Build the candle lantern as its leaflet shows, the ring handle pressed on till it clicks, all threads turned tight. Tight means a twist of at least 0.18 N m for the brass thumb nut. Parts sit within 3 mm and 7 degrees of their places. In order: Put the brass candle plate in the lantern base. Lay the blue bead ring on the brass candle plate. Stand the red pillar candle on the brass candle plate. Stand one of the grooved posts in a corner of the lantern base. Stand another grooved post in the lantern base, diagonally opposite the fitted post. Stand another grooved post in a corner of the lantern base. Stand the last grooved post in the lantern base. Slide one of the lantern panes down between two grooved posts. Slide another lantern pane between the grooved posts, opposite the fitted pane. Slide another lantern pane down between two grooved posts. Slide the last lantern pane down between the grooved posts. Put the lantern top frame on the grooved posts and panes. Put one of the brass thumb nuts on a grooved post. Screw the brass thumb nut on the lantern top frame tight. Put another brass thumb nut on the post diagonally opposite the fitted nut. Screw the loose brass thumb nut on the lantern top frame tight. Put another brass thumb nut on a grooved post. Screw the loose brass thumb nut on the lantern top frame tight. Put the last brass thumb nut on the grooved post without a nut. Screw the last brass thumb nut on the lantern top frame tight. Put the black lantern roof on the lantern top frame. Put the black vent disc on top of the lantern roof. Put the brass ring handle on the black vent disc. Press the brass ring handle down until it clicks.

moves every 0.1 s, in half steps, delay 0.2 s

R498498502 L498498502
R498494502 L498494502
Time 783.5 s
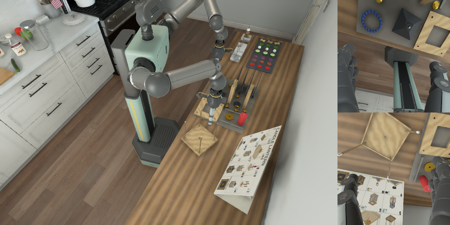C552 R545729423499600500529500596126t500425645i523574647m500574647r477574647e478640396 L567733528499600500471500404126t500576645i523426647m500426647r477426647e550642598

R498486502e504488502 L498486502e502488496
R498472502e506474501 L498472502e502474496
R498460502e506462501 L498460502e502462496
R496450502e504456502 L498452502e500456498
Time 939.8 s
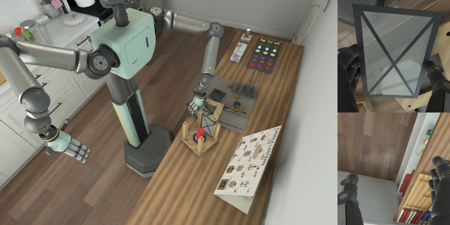C552 R381691350500600500598500481126t500425645i523574647m500574647r477574647e341600412 L535789479497600507589499545113t500567646i523436647m500436647r477436647e557668527

Lt500501500i500499500m500499500r500499500
hold
Lt500501500i500499500m500499500r500499500
Li500499500m500499500r500499500
Lt500503500i500497500m500497500r500497500
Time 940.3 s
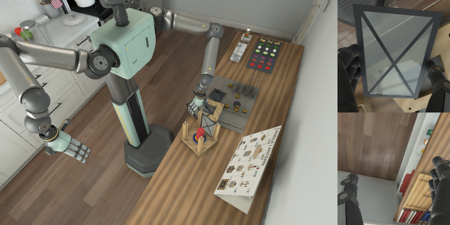C552 R381691350500600500598500481126t500425645i523574647m500574647r477574647e341600412 L535790480497600507589499545116t500568646i523434647m500434647r477435647e557669527

Lt500506500i500493500m500494500r500493500
L500500502t500506500m500494500r500493500
hold
Li500499500m500498500
hold
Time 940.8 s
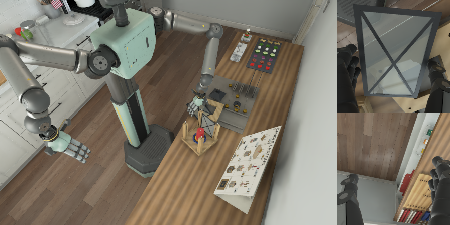C552 R381691350500600500598500481126t500425645i523574647m500574647r477574647e341600412 L535790479497600507589499545126t500574645i523427647m500428647r477428647e557669527

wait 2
L500488504
L500476504
L500468502
L498464502
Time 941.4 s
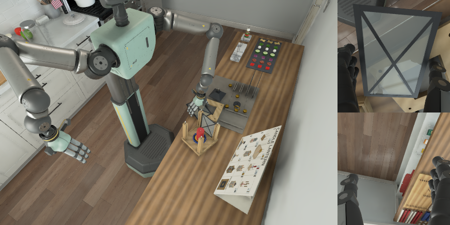C552 R381691350500600500598500481126t500425645i523574647m500574647r477574647e341600412 L535788480497600507589499545126t500576645i523426647m500426647r477426647e557667527

L498452502
L500440502
L500438502
L500442502e505460509
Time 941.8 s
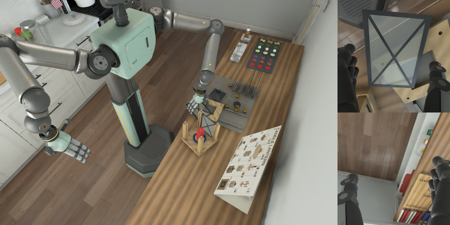C552 R381691350500600500598500481126t500425645i523574647m500574647r477574647e341600412 L535781480497600507589499545126t500576645i523426647m500426647r477426647e558664529

L500456504
L500470504
hold
L500494502
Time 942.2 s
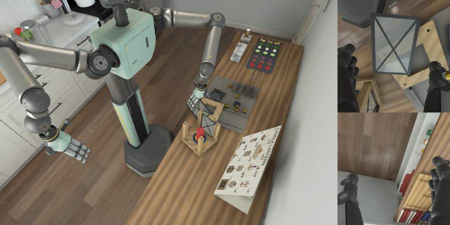C552 R381691350500600500598500481126t500425645i523574647m500574647r477574647e341600412 L535769479497600507589499545126t500576645i523426647m500426647r477426647e559656531

hold
hold
L500500502 B499500501
B492498503
B478494508
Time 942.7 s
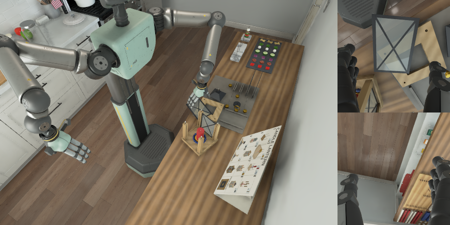C552 R381691350500600500598500481126t500425645i523574647m500574647r477574647e341600412 L535767480497600507589499545126t500576645i523426647m500426647r477426647e559655532

B463489513
B452486517
B446485519
B445485520
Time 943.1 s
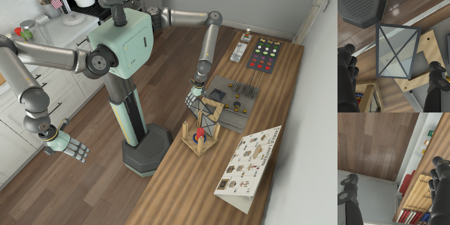C552 R378691352499600500599501483126t500425645i523574647m500574647r477574647e334600413 L529768484496600507588500547126t500576645i523426647m500426647r477426647e550655538

B452486518
B463489514
B478493508
hold
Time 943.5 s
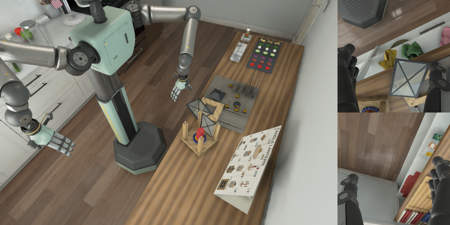C552 R359690358500600499599499489126t500425645i523574647m500574647r477574647e315600415 L502767500497600507585499552126t500576645i523426647m500426647r477426647e521655554

hold
hold
hold
hold
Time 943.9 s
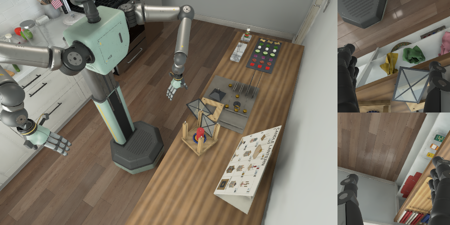C552 R358691358500600500600500490126t500425645i523574647m500574647r477574647e313600415 L500767501497600507585499553126t500576645i523426647m500426647r477426647e519655555

hold
hold
hold
hold
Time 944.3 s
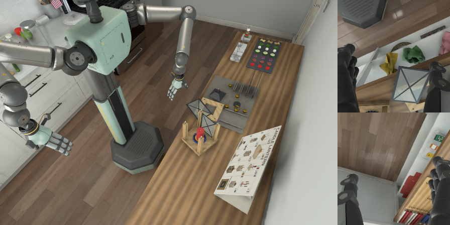C552 R358691358500600500600500490126t500425645i523574647m500574647r477574647e313600416 L500767501497600507585499553126t500576645i523426647m500426647r477426647e519655555

hold
L502500504496494498500t500498500i500502500m500503500r500502500
L501498506490488495500t500494500i500506500m500506500r500506500
L503498508485482492500t500491500i500509500m500509500r500509500
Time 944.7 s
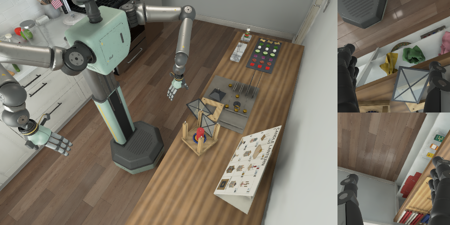C552 R359691358500600500600500490126t500425645i523574647m500574647r477574647e313600415 L501768501497600507585499553126t500575645i523426647m500426647r477426647e519655556

L509500509479478490500t500490499i500510500m500510499r500510500
L511502509477474490500t500491499i500510500m500510499r500510500
L511502509475472491500t500493499i500511499m500510499r500511499
L511502507475474491500t500494500i500511500m500510500r500511500
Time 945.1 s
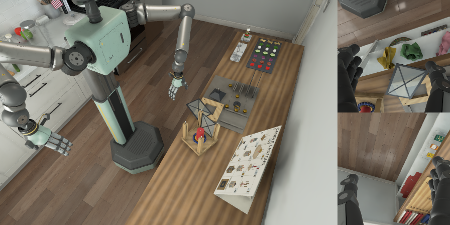C552 R358691358500600500600500490126t500425645i523574647m500574647r477574647e313600415 L502767501502600497578501563114t500567646i523436647m500436647r477435647e518656564

L511502507475474493500t500494500i500511500m500511500r500511500
L509502507472474495500t500493499i500511500m500511500r500511500
L509502507472474495500t500492499i500511500m500512500r500511500
L509504509472474495500t500491499i500512500m500512500r500512500
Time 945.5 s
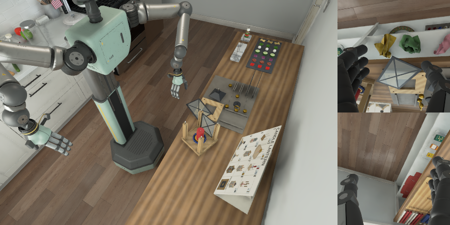C552 R358691358500600500600500490126t500425645i523574647m500574647r477574647e313600415 L505768502510597480564509577094t500559646i523448647m500448647r477448647e515659579

L509504509472476497500t500491500i500512500m500512500r500512500
L509504509470476499500t500490500i500512500m500512500r500512500
L509502507470476501500t500490500i500512500m500512500r500512500
L509502507470478501500t500490500i500512500m500512500r500512500e469510545
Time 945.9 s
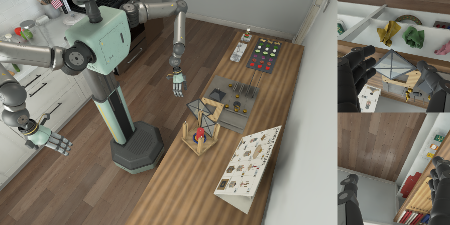C552 R358691358500600500600500490126t500425645i523574647m500574647r477574647e313600415 L507769503518591464548524584071t500551645i523462647m500462647r477462647e509663594

L510502505468478501500t500490500i500511500m500511500r500511500
L512502505468478503500t500489500i500505500m500505500r500505500
L511504507470478503500t500488500i500504500m500504500r500504500
L509504507467480505500t500488500
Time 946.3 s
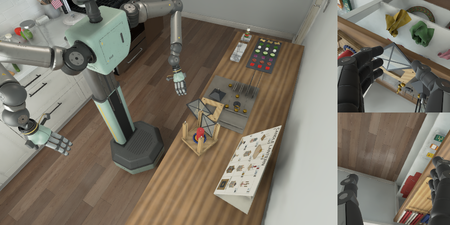C552 R358691358500600500600500490126t500425645i523574647m500574647r477574647e313600415 L510769503526582448533543584047t500540645i523475647m500475647r477475647e502666604

L509504507467480505500i500501500m500501500r500501500
L509502507467482505500t500497499i500503499m500503499r500503499
L510502505467484507500t500499500i500501500m500501500r500501500
L510504505465484508500t500497500i500501500
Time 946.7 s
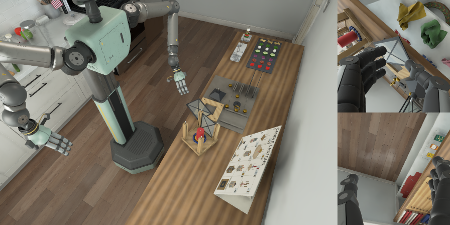C552 R358691358500600500600500490126t500425645i523574647m500574647r477574647e313600415 L513770505533567434516565574031t500527645i523479647m500479647r477479647e496671610

L510504503465484508500t500497500i500501500r500501500
L510504505465486508500t500492498i500503499m500503499r500504499
L512502505467486509500t500498500i500499500m500499500r500499500
L510504505467488511500t500499500m500499500
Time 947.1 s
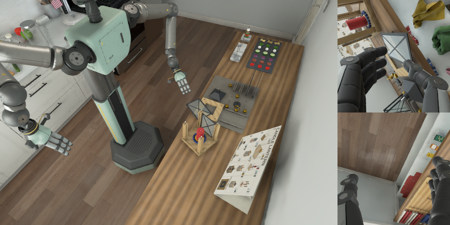C552 R358691358500600500600500490126t500425645i523574647m500574647r477574647e313600415 L515771505538552423504582557027t500525645i523480646m500480647r477480647e494677609

L510506505467488511500e500538478
L510520503469490509500
L510534499473494507500
L506548497481496506500
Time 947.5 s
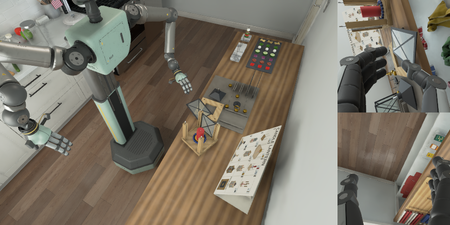C552 R358691358500600500600500490126t500425645i523574647m500574647r477574647e313600415 L518772506542535416493593535026t500523644i523479646m500479646r477479646e494685605

L504556496490496503500
L502558496496498502500
L503552494
L502542496
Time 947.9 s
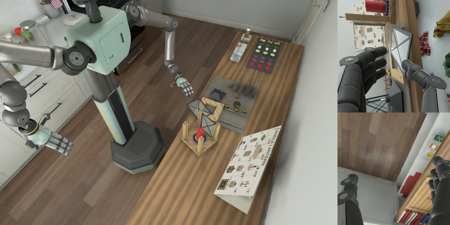C552 R359691358500600500600500490126t500425645i523574647m500574647r477574647e313600415 L519781505543527414488596524026t500523644i523479646m500479646r477479646e492695599

L500532498
L500518500
hold
hold
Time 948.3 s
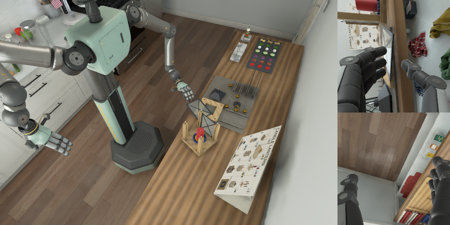C552 R358691358500600500600500490126t500425645i523574647m500574647r477574647e313600415 L520791504543526414488597523026t500523644i523479646m500479646r477479646e490703594

hold
L503498494498500500500
L506496485t500497500i500502500m500501500r500502500
L508496481t500500501i500501500r500501500e510500485
L508496481t500499500
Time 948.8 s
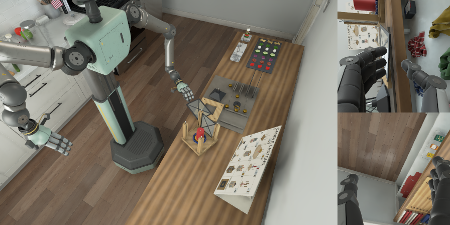C552 R358691358500600500600500490126t500425645i523574647m500574647r477574647e313600415 L520791503543526414488597523026t500523644i523479646m500479646r477479646e489704593

L508496481
L508496483
L508496485
L507496487
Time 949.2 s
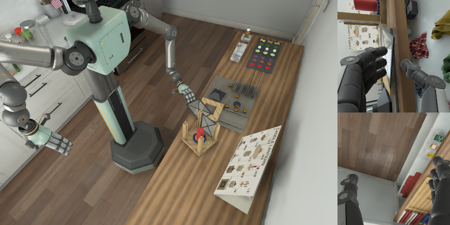C552 R358691358500600500600500490126t500425645i523574647m500574647r477574647e313600415 L522791499543526414488597523024t500522645i523480646m500480646r477480646e491704590

L505498492
L500498498
hold
Lt500499500i500501500m500501500r500501500
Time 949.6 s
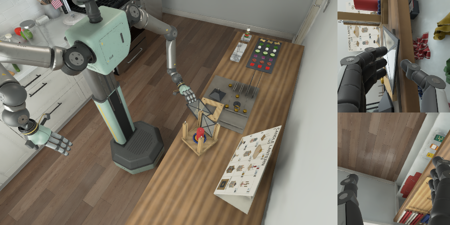C552 R358691358500600500600500490126t500425645i523574647m500574647r477574647e313600415 L524791496543526414488597523023t500521645i523480646m500480646r477480646e492705589

Lt500496500i500504500m500504500r500505500
hold
Lt500496500i500504500m500504500r500505500
Lt500496500i500505500m500504500r500505500
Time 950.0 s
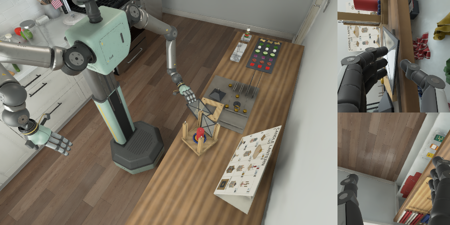C552 R358691358500600500600500490126t500425645i523574647m500574647r477574647e313600415 L524790496543526414488597523020t500520644i523482646m500482646r477482647e492704589

Lt500496500m500504500r500505500
Lt500496500i500505500m500504500r500505500
Lt500496500i500505500m500504500r500505500
Lt500496500i500505500m500504500r500505500
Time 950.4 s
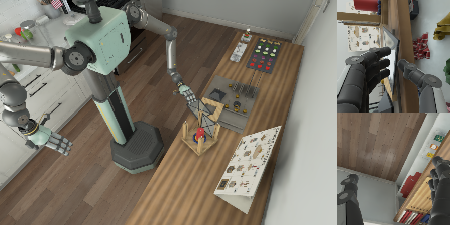C552 R358691358500600500600500490126t500425645i523574647m500574647r477574647e313600415 L524790496543526414488597523011t500516644i523487646m500486646r477488647e492704589

Lt500496500i500505500m500504500r500505500
Lt500496500i500505500m500504500r500505500
Lt500501500m500504500r500500499
Li500500499m500505500r500500499
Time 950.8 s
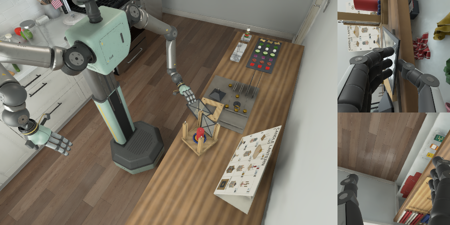C552 R358691358500600500600500490126t500425645i523574647m500574647r477574647e313600415 L524790496543526414488597523003t500512645i523492647m500491646r477492647e492704589

Lt500497499i500502499m500500499r500503499
Lt500492497i500502499m500501499r500505499
Lt500489496i500505498r500506498
Lt500491496m500503499
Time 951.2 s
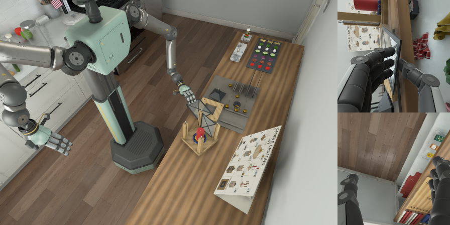C552 R358691358500600500600500490126t500425645i523574647m500574647r477574647e313600415 L524790496543526414488597523002t500512645i523493647m500493646r477493647e492704589

Lt500492497
Lr500506498
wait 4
L498500500
hold
hold
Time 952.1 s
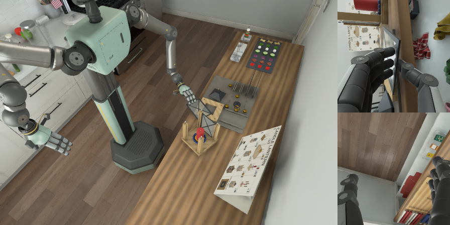C552 R358691358500600500600500490126t500425645i523574647m500574647r477574647e313600415 L524790496543525414488597523000t500511645i523493646m500493646r477493647e492705589

hold
L500488502
L500476502
L500468502
L498466502
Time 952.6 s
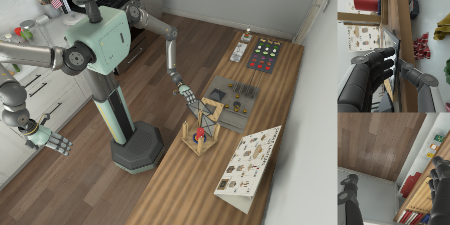C552 R358691358500600500600500490126t500425645i523574647m500574647r477574647e313600415 L524789496543526414488597523000t500511645i523493646m500493646r477494647e492703590

L500464502
L500466502
L500468502e511476509
L498474502
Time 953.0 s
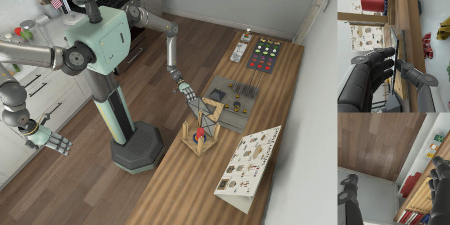C552 R358691358500600500600500490126t500425645i523574647m500574647r477574647e313600415 L524783496543526414488597523000t500511645i523493646m500493646r477494647e494699593

L498484502
hold
hold
hold
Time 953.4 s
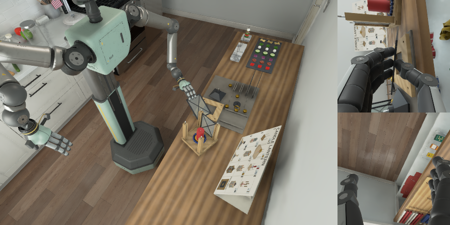C552 R358691358500600500600500490126t500425645i523574647m500574647r477574647e313600415 L524778496543526414488597523000t500510644i523493646m500493646r477494647e495695595

L500484500t500488494i500509496m500505497r500510495
L500466500t500480489i500513494m500510495r500514493
L502454500504500500500t500478487i500514493m500511495r500515492
L502452500510500503500i500514493
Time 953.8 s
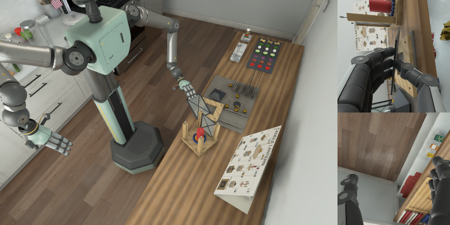C552 R358691358500600500600500490126t500425645i523574647m500574647r477574647e313600415 L524776495543526414488597523000t500510644i523494646m500493646r477494647e495694596

L502456498515500508500t500479488i500515493r500515492
L502466496517500510500
L503470494519500510500
L503474492521500510500
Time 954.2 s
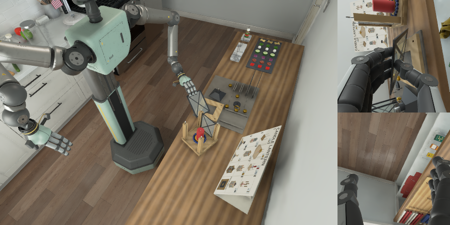C552 R358691358500600500600500490126t500425645i523574647m500574647r477574647e313600415 L525766495542536417483593532000t500509643i523494646m500494646r477495646e497682603

L503474492521500510500
L503474494521500510500
L503474494521502510500e512460501
L505474492521502510500
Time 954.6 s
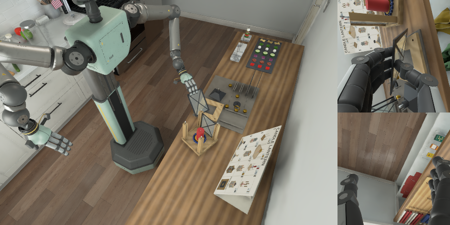C552 R358691358500600500600500490126t500425645i523574647m500574647r477574647e313600415 L525762493539550423477587545000t500509643i523494646m500494646r477495646e498676605

L505474494521500512500
L503474494521500512500
L503474492521500510500t500480489i500516492
L503476492521500510500
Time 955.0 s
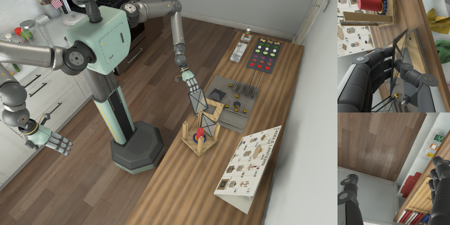C552 R358691358500600500600500490126t500425645i523574647m500574647r477574647e313600415 L526756491533566433470575559000t500509643i523494646m500494646r477495646e501666605

L503474492521500510500
L503474494521500510500
L503474492521500510500
L503476494521500510500
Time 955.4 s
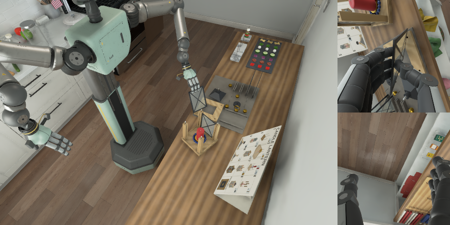C552 R358691358500600500600500490126t500425645i523574647m500574647r477574647e313600415 L527752490528577442466564568000t500509643i523494646m500494646r477495646e505662601

L505476492521500510500
L503476494523500510500
L503474492523500510500e530466443
L503474492521500510500e524466440
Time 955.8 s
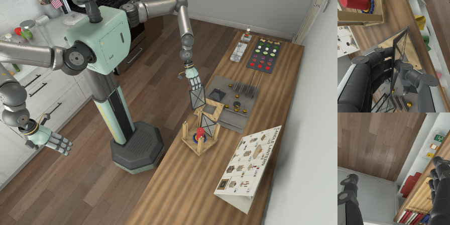C552 R358691358500600500600500490126t500425645i523574647m500574647r477574647e313600415 L528747488522586455461550577000t500509643i523494646m500494646r477495646e510657592

L503476494521500510500e522470440
L503476494521500510500e519472438
L503476492521500510500t500481490r500516491
L503478494521500510500
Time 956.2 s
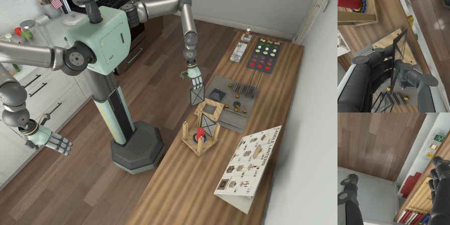C552 R358691358500600500600500490126t500425645i523574647m500574647r477574647e313601415 L529742487515594469458534584000t500509643i523494646m500494646r477495646e515650581

L505476492521500510500
L503474492521498510500
L503476492521500510500e504466428
L503478494521500510500e500458428
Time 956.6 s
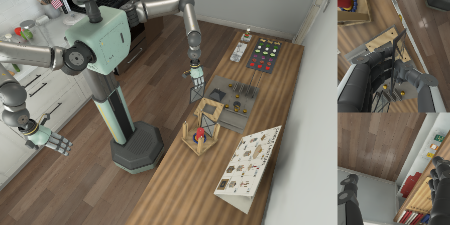C552 R358691358500600500600500490126t500425645i523574647m500574647r477574647e313600415 L530738485507599485456517588000t500509643i523494646m500494646r477495646e518645568

L502480496515500508500e496462441
L500486498512500505500e496474459
L500492502e497488472
L500496504
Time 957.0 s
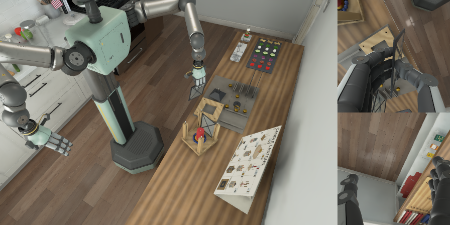C552 R358691358500600500600500490126t500425645i523574647m500574647r477574647e313600415 L530734484500600499455501589000t500509643i523494646m500494646r477495646e518636553

L500498504500500500500i500517491r500516492
hold
L498498502
L491490493498508502500e497486490
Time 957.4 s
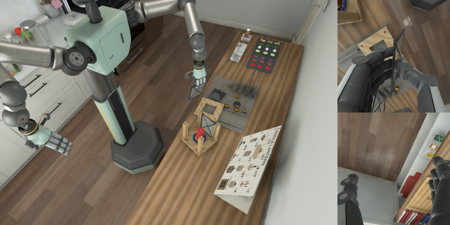C552 R358691358500600500600500490126t500425645i523574647m500574647r477574647e313600416 L530733484500600500455500589000t500509643i523494646m500494646r477495646e518635551

L478480482498520502500e494470483
L465468468496534504500e491464475
L454460457493544505500
L445450448491554505500
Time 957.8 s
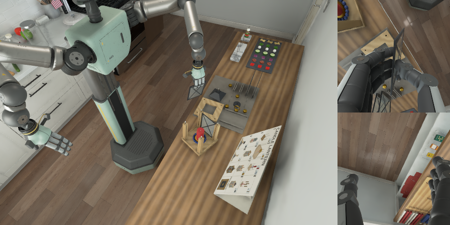C552 R358691358500600500600500490126t500425645i523574647m500574647r477574647e313600415 L526730479498600498469501595000t500509643i523494646m500494646r477495646e517630549

L438444441489560505500
L438442439487562505500
L438444439488562503500
L438444439488560503500e482468462
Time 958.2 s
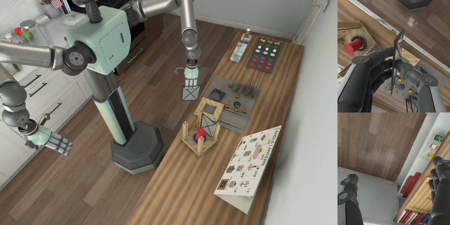C552 R358691358500600500600500490126t500425645i523574647m500574647r477574647e313600415 L515720468493600494505507600000t500509643i523494646m500494646r477495646e515625544

L438444441486560503500e478464461
L447452450488552501500e483476468
L452458457488546501500e487488468
L467468468490532501500
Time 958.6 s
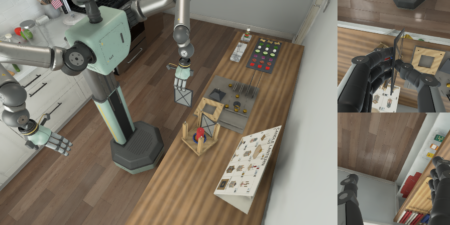C552 R358691358500600500600500490126t500425645i523574647m500574647r477574647e313600415 L503708454488599488547516587000t500509643i523494646m500494646r477495646e511618537

L480478482494520501500
L489490493496510500500t500481491i500517491r500517491
hold
hold
